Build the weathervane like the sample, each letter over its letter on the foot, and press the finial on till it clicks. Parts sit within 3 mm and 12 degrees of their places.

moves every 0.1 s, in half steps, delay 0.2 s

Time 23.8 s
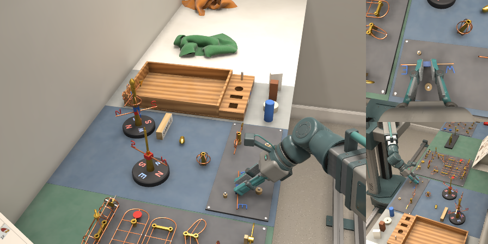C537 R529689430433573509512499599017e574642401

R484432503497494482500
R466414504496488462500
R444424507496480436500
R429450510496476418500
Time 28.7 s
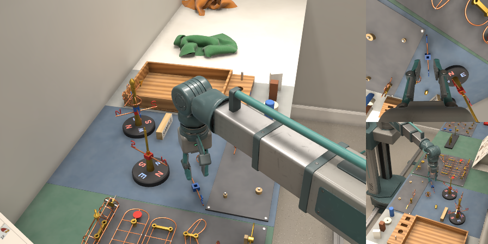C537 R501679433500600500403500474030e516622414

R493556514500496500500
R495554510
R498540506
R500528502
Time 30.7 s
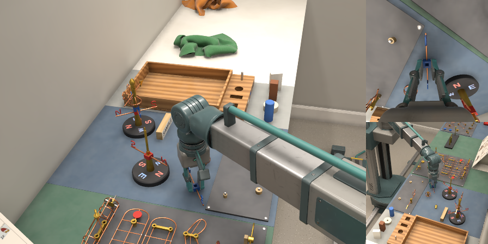C537 R500693436500600500404500472017e515633416

hold
R500482500
R498462502500504500500
R488426507500524502500
R473396517500548500500
R459376524500574500500
R450370529500588500500
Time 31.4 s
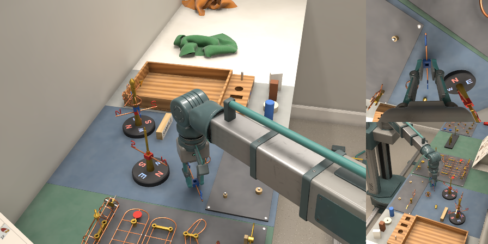C537 R499687436500600500403500476017e515628417

R444368535500596500500
R436374541500596500500
R419396550500580500500
R409424555500560500500
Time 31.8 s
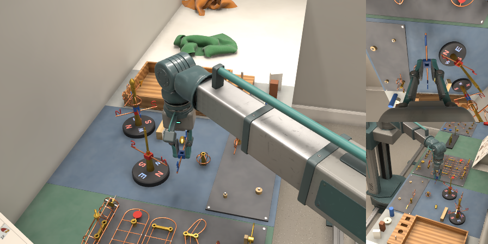C537 R490661442500600500405500532017e504604423

R417456550500534500500
R438480537
R467494520
hold
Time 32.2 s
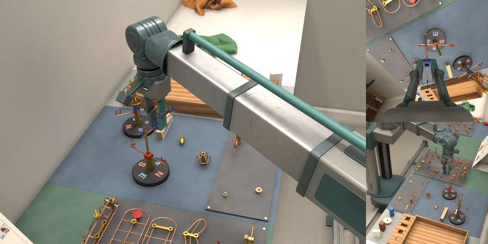C537 R475649450501600500421500561017e490595432

hold
hold
hold
hold
hold
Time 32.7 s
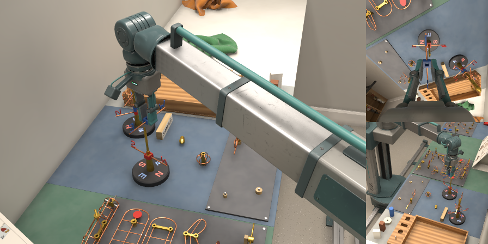C537 R472648452500600500421500562017e489595433

R490506497500502500500
R482514497
R482524497
R488532497
R496538498500500502500
R498544500
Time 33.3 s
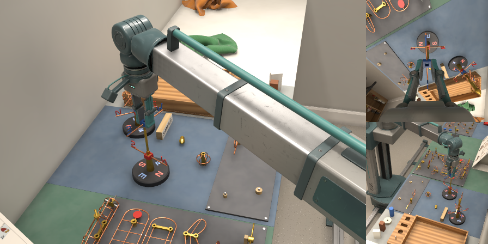C537 R470651452500600500422500563017e486598433

R500554500
R500562500
R500562500
R500556500
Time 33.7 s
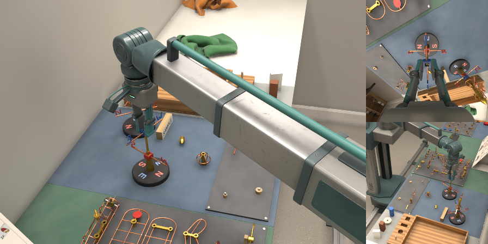C537 R470659452500600500422499563017e487606433

R500546500
R500536498
R500520500
hold
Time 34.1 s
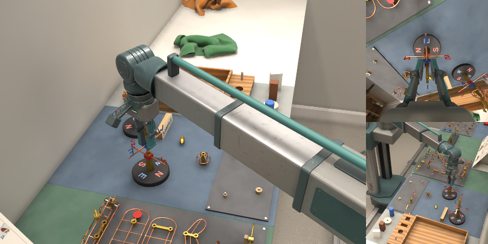C537 R470669452500600500422500563017e487614433

hold
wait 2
R500502500
R500504500
R500508500
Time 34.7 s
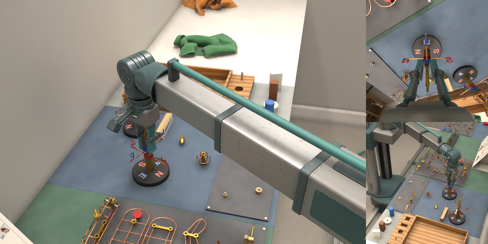C537 R470671452499600500422499563017e487615433

R500510500
R500512500
R500512498
R500512498
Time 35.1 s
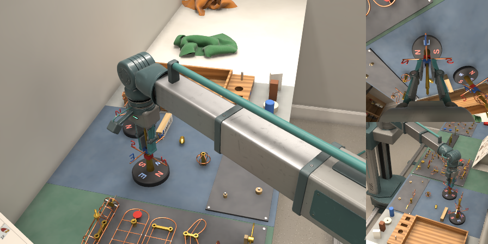C537 R470672452500600500422499563017e487616433

R500510498
R500508498
hold
hold
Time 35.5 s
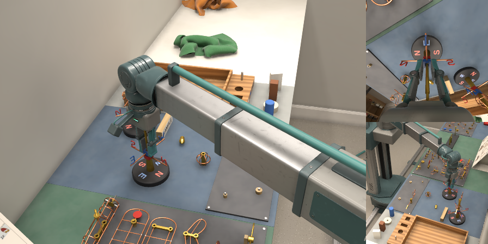C537 R470674452499600501422499563017e487618433

R500500500
hold
hold
hold
R500500500500500500510
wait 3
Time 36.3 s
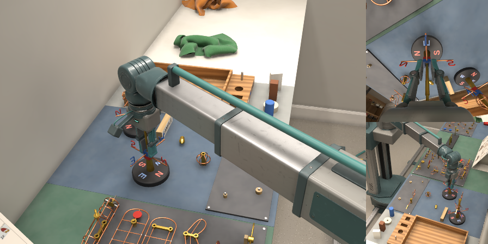C537 R470675452500600500422499563017e487618433

hold
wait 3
R500484500
R500464498
R500426498
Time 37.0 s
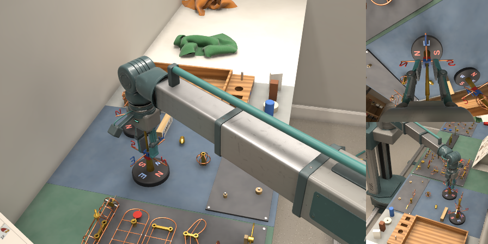C537 R470674452500600500422499563027e487618433

R500398498
R502384500
R510390501500502500525
R532428506498508500500
